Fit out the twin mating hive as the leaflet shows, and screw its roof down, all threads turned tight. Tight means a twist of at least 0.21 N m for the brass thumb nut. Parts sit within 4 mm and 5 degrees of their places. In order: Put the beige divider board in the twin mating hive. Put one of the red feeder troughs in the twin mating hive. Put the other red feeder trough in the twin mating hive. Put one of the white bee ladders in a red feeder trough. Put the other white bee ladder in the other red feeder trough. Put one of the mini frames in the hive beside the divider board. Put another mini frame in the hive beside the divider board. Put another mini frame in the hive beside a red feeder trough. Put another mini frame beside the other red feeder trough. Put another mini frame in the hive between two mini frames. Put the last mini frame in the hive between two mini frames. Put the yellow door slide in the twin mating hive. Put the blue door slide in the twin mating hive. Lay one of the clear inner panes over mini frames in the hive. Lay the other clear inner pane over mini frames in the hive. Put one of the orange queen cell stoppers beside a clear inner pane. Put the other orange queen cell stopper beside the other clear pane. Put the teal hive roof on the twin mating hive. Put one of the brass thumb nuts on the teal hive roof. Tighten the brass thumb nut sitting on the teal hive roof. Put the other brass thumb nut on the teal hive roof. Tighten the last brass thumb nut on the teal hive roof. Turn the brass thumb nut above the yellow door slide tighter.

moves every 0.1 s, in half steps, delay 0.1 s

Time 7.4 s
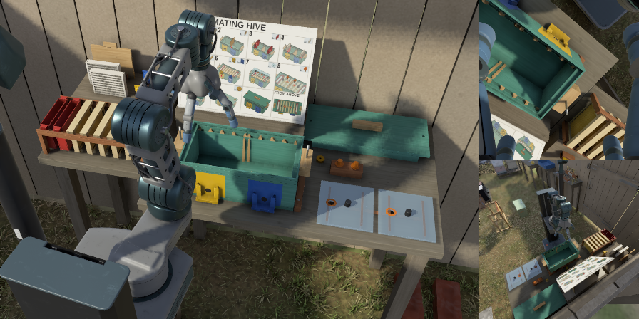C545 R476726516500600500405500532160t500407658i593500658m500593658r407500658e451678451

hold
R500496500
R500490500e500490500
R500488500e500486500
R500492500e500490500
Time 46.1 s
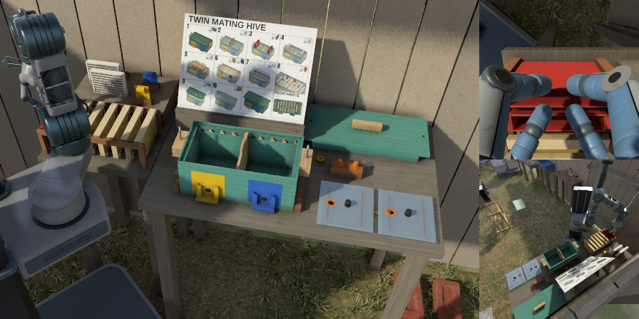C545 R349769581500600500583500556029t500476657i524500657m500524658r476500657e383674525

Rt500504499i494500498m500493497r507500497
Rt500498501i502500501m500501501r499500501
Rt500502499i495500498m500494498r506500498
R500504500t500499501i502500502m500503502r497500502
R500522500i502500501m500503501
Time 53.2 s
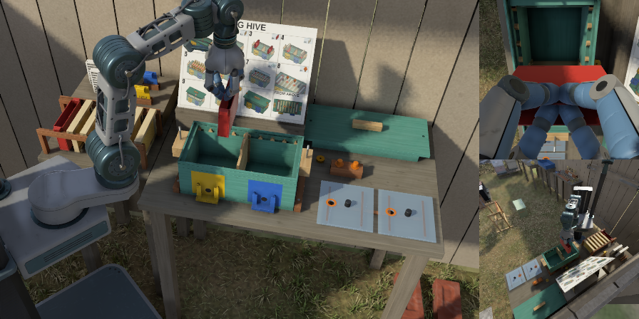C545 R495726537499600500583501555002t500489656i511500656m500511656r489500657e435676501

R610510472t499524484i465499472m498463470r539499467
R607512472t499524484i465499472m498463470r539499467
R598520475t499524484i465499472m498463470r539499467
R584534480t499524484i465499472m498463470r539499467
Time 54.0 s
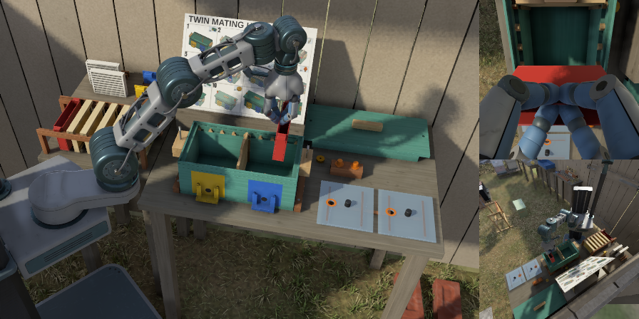C545 R531739527499600500583501555002t500489656i511500656m500511656r489500657e465692505

R499534502t499524484i465499472m498463470r539499467
Rt499524484i465499472m498463470r539499467
Rt499524484i465499472m498463470r539499467
Rt499524484i465499472m498463470r539499467
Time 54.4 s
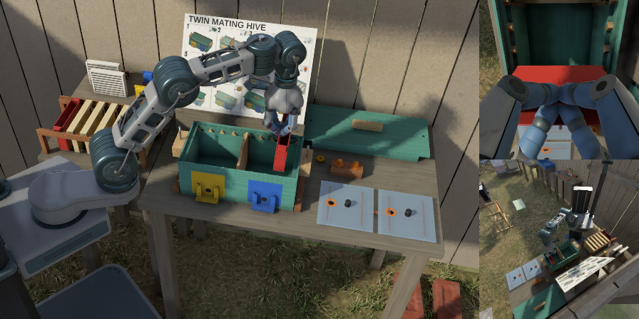C545 R531747527500600500583500555002t500489656i511500656m500511656r489500657e464690504

R502504501t499524484i466499472m498463470r539499466
R506524499t499524484i466499472m498463470r539499466
R510550500t499524484i466499472m498463470r539499467
R514568501t499524484i466499472m498463470r539499467
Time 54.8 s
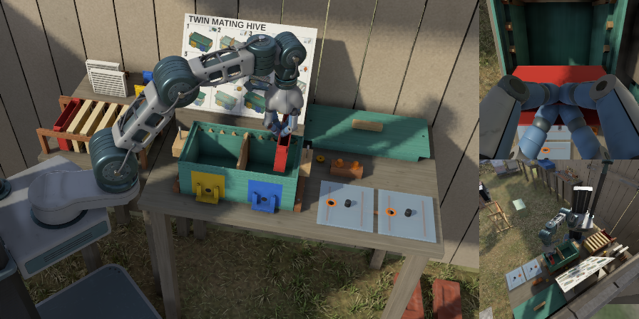C545 R532749527500600500583500555002t500489656i511500656m500511656r489500657e464691504

R514576498t499524484i466499472m498463470r539499467
R511574498t499524484i466499472m497463470r539499467
R506566499t499524484i466499472m497463470r539499467
R503550500t499524484i466499472m497463470r539499467
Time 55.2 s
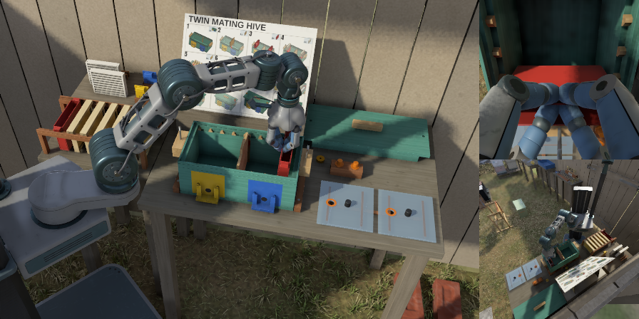C545 R535764526500600500583500555002t500489656i511500656m500511656r489500657e466693504

R500538500t499524484i466499472m497463470r539499466
R500528500t499524484i466499472m497463470r539499466
R500520500t499524484i466499472m497463470r539499466
R500510500t499524484i466499472m497463470r539499466
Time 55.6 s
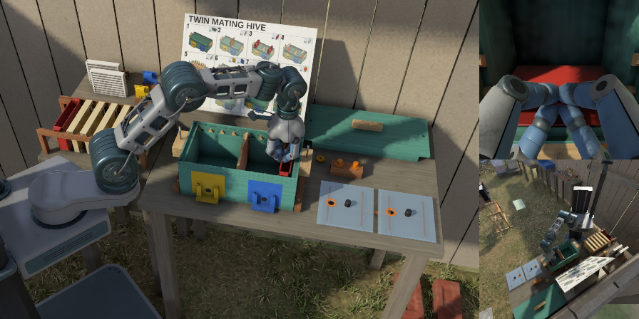C545 R535774526500600500583500555002t500489656i511500656m500511656r489500657e468695504

Rt499524484i466499472m497463470r539499466
Rt499524484i466499472m497463470r539499466
Rt499524484i466499472m497463470r539499466
Rt499518489i473499481m498471479r531499477
Rt500506497i490500495m499489495r512500494
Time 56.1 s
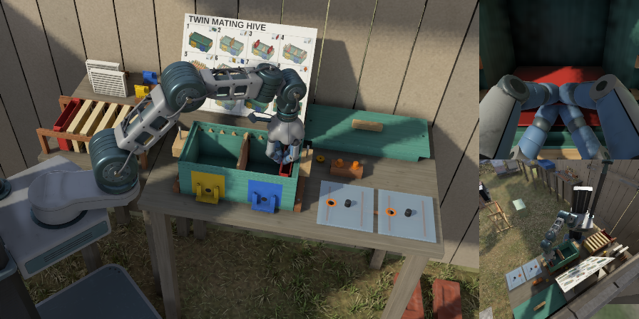C545 R535775526500600500583500555002t500489656i511500656m500511656r489500657e468695504

R500498500t500499500i501500500m500501500r499500500
Rt500497500i503500500m500503500r497500500
Rt500496499i504500499m500505499r496500499
Rt500490500i510500500m500510500r490500499
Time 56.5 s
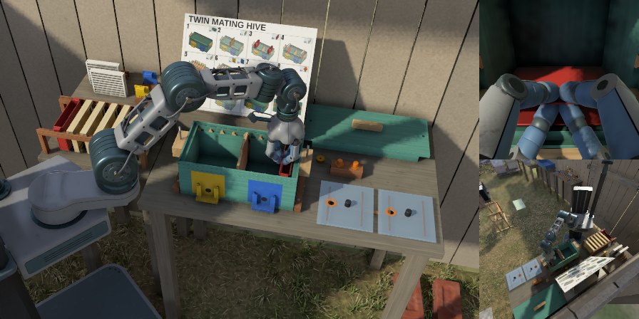C545 R535775526500600500583500555007t500487657i513500657m500513657r487500658e468695504

R500496500t500490500i511500500m500511500r489500499
R500480500t500494501i506500501m500506500r493500500
R497462500t500499501m500502501r498500501
R488460503500494500500i499500501
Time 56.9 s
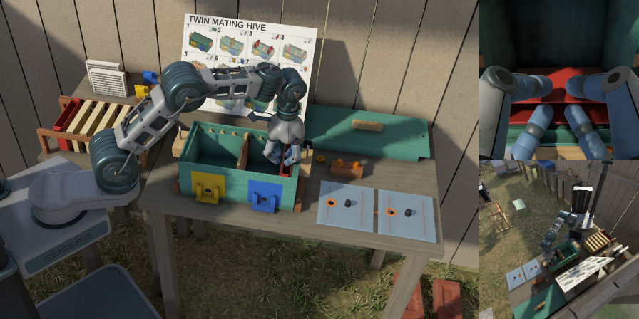C545 R535773526500600500583500555027t500477657i523500657m500523657r477500657e468694504

R474468508500486500500
R452470515500476500500
R437468518500468500500
R429468520499464502500
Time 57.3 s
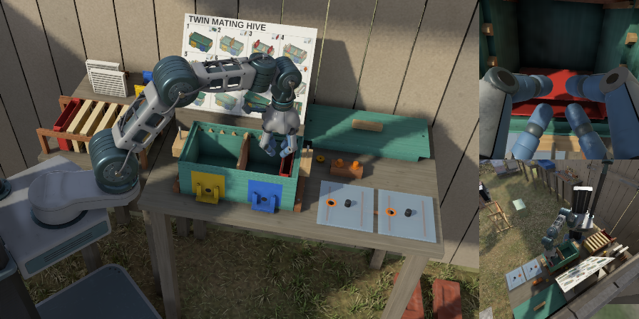C545 R530765528501600500578500563026t500477657i523500657m500523658r477500658e462689504

R426470520499462502500
R427474521500462503500
R427476521500462503500
R427480521499462502500
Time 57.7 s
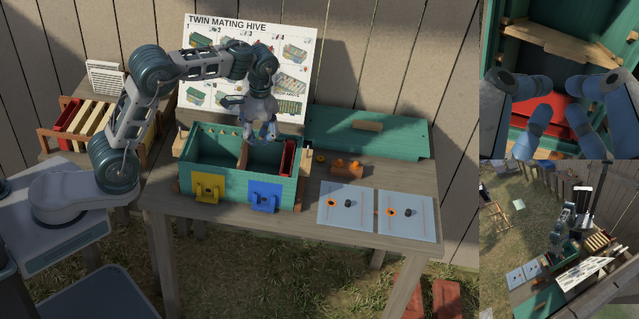C545 R514759533501600500557500582026t500477657i522500658m500523658r477500658e450681502

R426484523500462500500
R425486522500462500500
R426488520499462502500
R427488521500462503500
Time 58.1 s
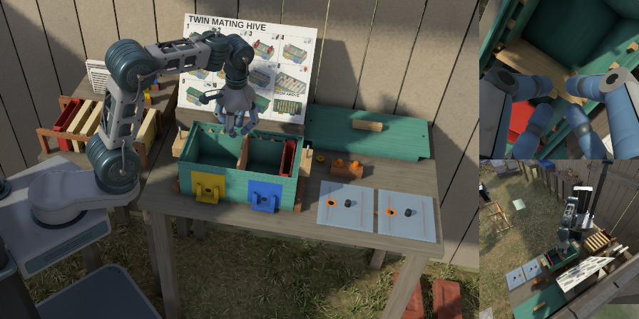C545 R498755537501600500532500595026t500477657i522500657m500523658r477500658e438676499

R427488521500462503500
R427488521499462502500
R427488521499462502500
R427488521499462502500
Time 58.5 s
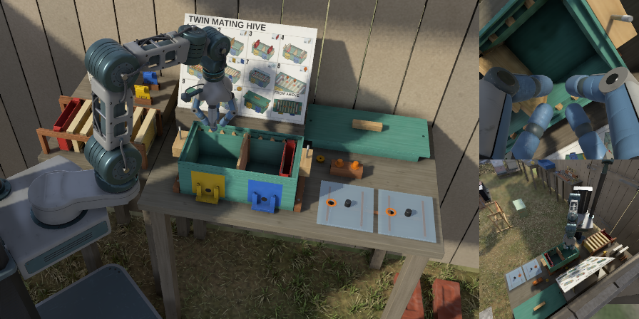C545 R483753542501600500504500600026t500477657i522500658m500523658r477500658e428674496

R427488521502462501500
R427490521502464501500
R426492520499464502500
R427496521499462502500
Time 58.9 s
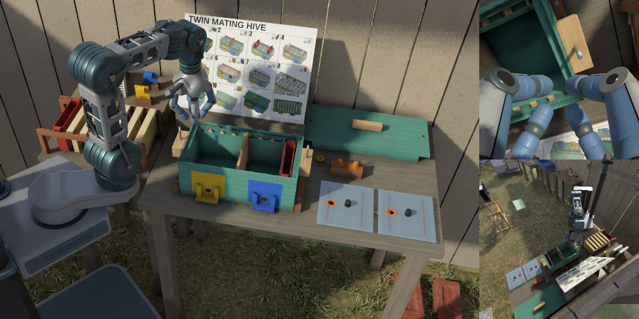C545 R467750547501600501476500597026t500477657i522500657m500523658r477500658e421673492

R427502521499462502500
R427508521500462500500
R427512521502462501500
R427512521500462503500
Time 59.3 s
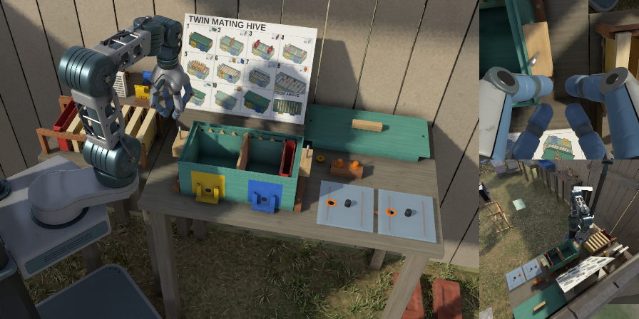C545 R451751551501600500450501587026t500477657i522500657m500523658r477500658e417674489

R427514521499462502500
R427516521500462500500
R427514521500462500500
R426514520500462503500
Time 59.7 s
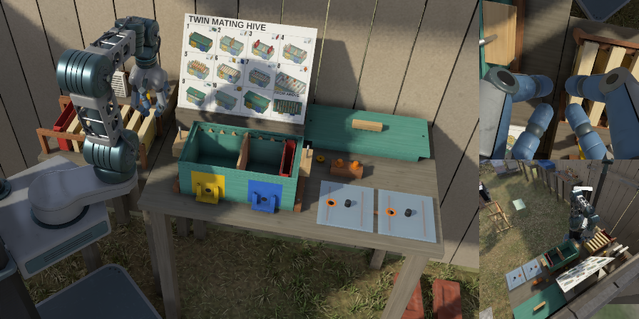C545 R436754556501600500428501569026t500477657i522500657m500523658r477500658e416674488

R427516521500462503500
R427514521500462500500
R427514521500464500500
R426514523502462501500
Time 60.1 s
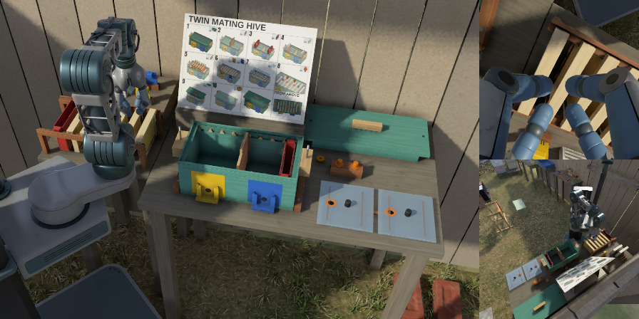C545 R420757561501600500411501546026t500477657i522500657m500523658r477500658e416675491

R427516521500462503500
R427516518499462502500
R426514520500462500500
R427514521500462500500
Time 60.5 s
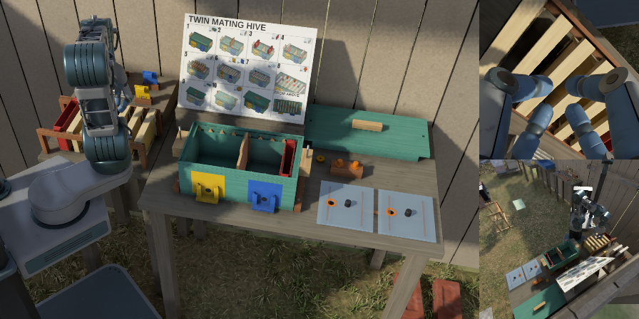C545 R404760565500600500402500520026t500477657i522500657m500523658r477500658e416674497

R427514521502462501500
R427514521502462501500
R427514521500464500500
R427516521499464502500
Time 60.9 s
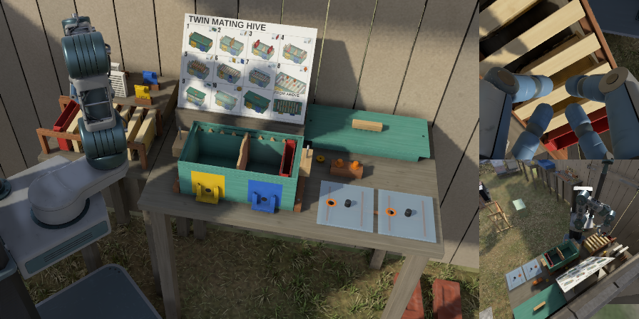C545 R389763570500600500400500491026t500477657i522500657m500523658r477500658e412674506

R427516521499462502500
R427514521502462501500
R427514521502462501500
R430514521502464501500
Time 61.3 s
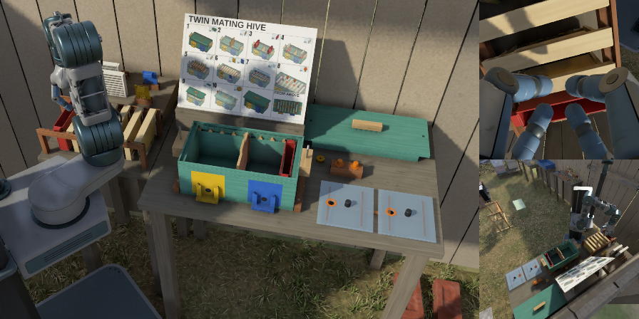C545 R373767575500600500407500464026t500477657i522500657m500523658r477500658e405674517

R438512517500468500500
R463508510500480500500
R488502503
hold
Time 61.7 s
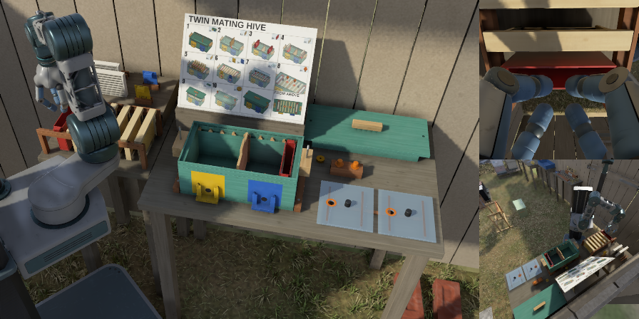C545 R361769579501600500417500444026t500477657i522500657m500523658r477500658e398674525

hold
R497522500
R496542502502502501500
R497544500
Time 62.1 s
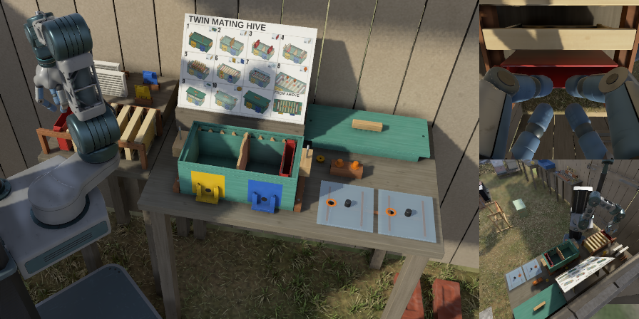C545 R361771579500600500417500444026t500477657i522500657m500523658r477500658e398674525

R500534500
R500518500
hold
hold
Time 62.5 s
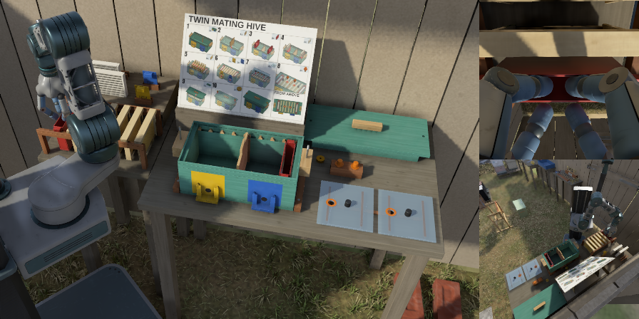C545 R360778579500600500417500445026t500478657i522500657m500523658r477500658e396675528

hold
Rt500505500i495500500m500494500r506500500
hold
Rt500505500i495500500m500494500r506500500
Rt500505500i495500500m500494500r506500500
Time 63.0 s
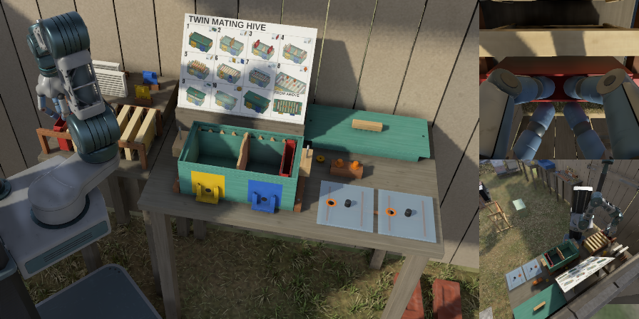C545 R360778579500600501417500445019t500481658i519500658m500519658r481500658e396675528

Rt500505500i495500500m500494500r506500500
Rt500505500i495500500m500494500r506500500
Rt500501500i494500500m500494500r501500500
Rt500510494i485500491m500484491r516500491
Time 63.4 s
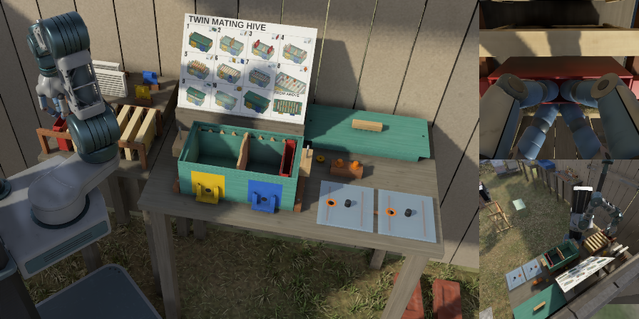C545 R360778579500600501417500445008t500486658i515500658m500513658r486500658e396675528

Rt500520487i471500479m500470478r530500478
Rt500527481i462500468m500461466r540500467
R501492498t500525483m500462468r538500469
R501476498t500524484i464500471
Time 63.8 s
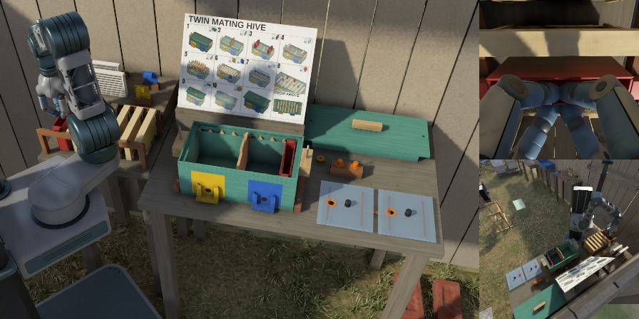C545 R360778579500600501417500445002t500489656i511500656m500510657r489500657e396675528

R500466500m500463469r537500470
R500466500
R500474500
hold
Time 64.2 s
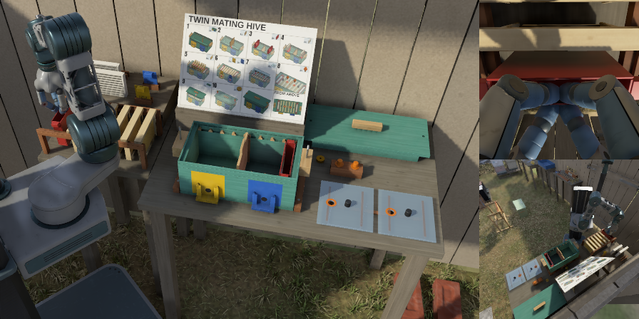C545 R360772579500600501417500445002t500489656i511500656m500510657r489500657e398674526

R500496500
hold
hold
R500472500
R500442500
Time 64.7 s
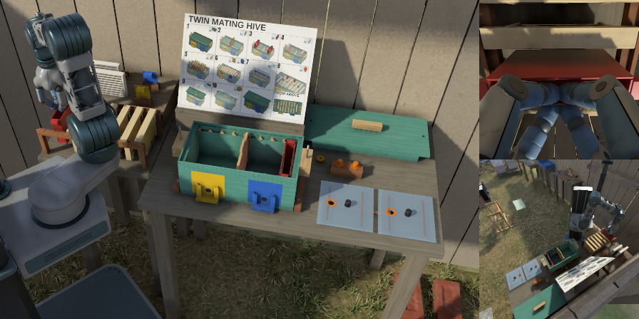C545 R360771579500600501417500445002t500489656i511500656m500510657r489500657e398674525

R500418500498500499500
R503408500
R513410499498504499500
R531418498500508500500
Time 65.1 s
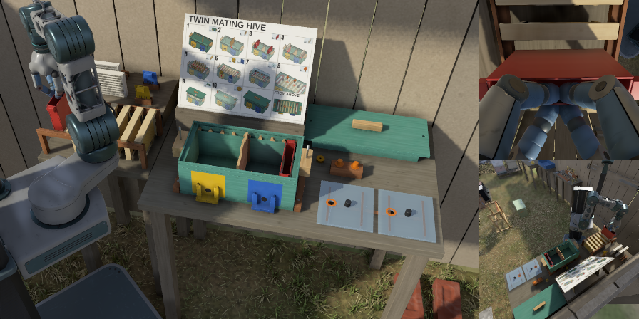C545 R360755579500600500417500445002t500489656i511500656m500510657r489500657e401674521

R560438497500516497500
R584460494498524493500
R599476493499530492500
R606486494500532490500
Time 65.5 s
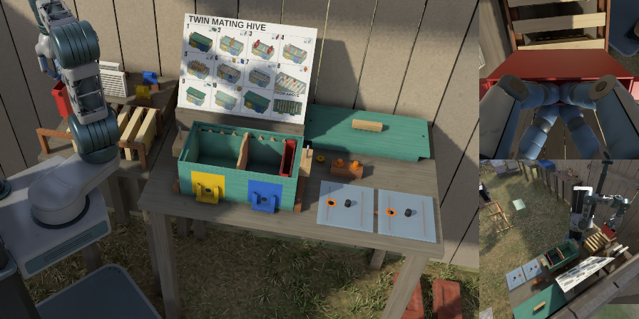C545 R372741578502600500411501455002t500489656i511500656m500510657r489500657e405674515

R609490493500532490500
R606492494500532490500
R608496492501532488500t500523485m500463468
R609496493501532488500
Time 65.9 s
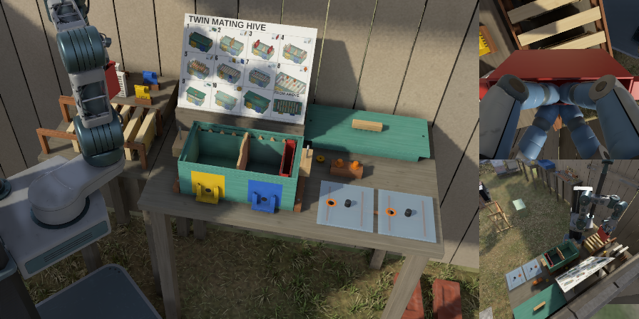C545 R395738576507600499403506477002t500489656i511500656m500510657r489500657e410674510

R609496493503530490500
R609496493503530490500
R611494494502532487500
R611494494502532487500
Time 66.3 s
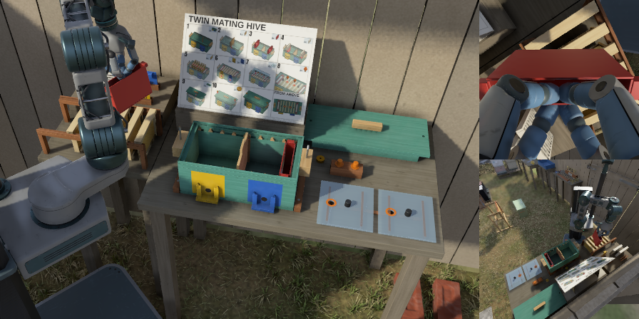C545 R417736575512599499401512499002t500489656i511500656m500510657r489500657e411674511

R610494496504532488500
R612492493504532488500
R610492492504530488500e501502523
R608492495505530489500e502502524
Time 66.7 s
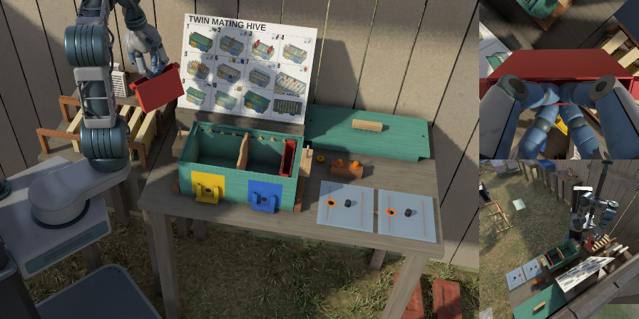C545 R441734573518598498404519523002t500489656i511500656m500510657r489500657e413674516

R609490493505530489500e509502529
R610490492505532489500e519504531
R609490493505532489500e523508537
R608490495507530488500e528510540
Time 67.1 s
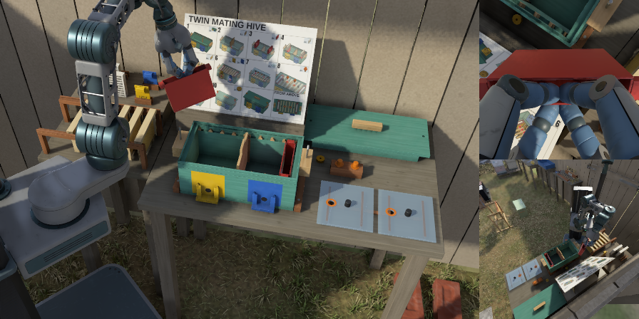C545 R464732571524597496413523545002t500489656i511500656m500510657r489500657e415675521

R610490496508530489500e534514542
R611490494508530489500e538518546
R609498493508530489500e546522539
R606508494508530489500t500522485i464500470m499462467
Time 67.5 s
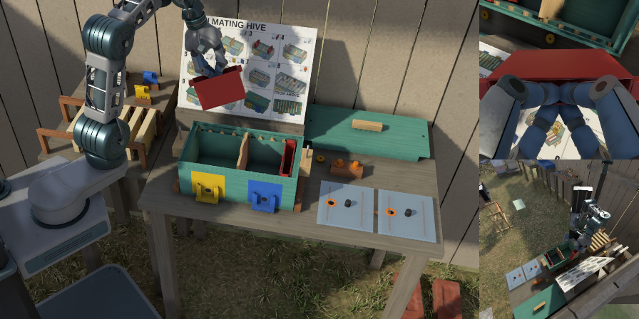C545 R487730570529596496427525564002t500489656i511500656m500510657r489500657e422678531

R604522494508528489500
R597534497508524489500
R576536498507520490500
R553528499508514493500
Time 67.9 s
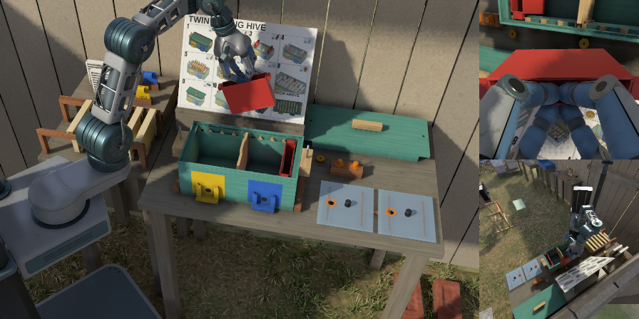C545 R509735568535594494444526579002t500489656i511500656m500510657r489500657e434682534

R528516503
R510504503501502498500
R500500503
hold
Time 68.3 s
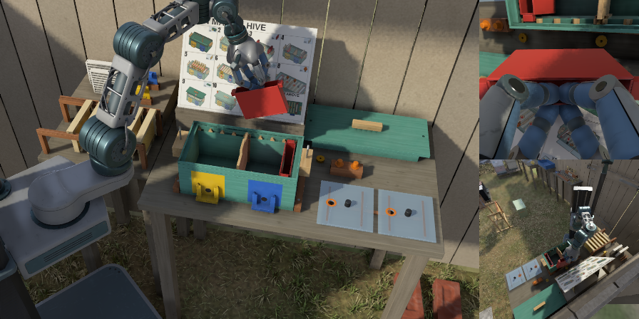C545 R516739567537593494450525583002t500489656i511500656m500510657r489500657e439684532

R502504497501500498500
R511526495
R521554495
R528574493503498500500
